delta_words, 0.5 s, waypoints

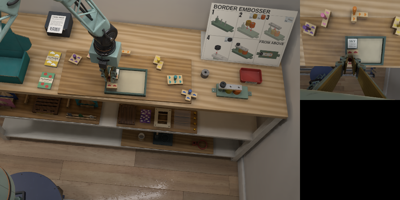R -126 1282 764, 1 100 0, 98 -1 -19, 15. Base. Camera 1375, 5 89 45, 100 -5 0

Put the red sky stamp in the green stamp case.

R down 8 cw 2 close 7 B500500500
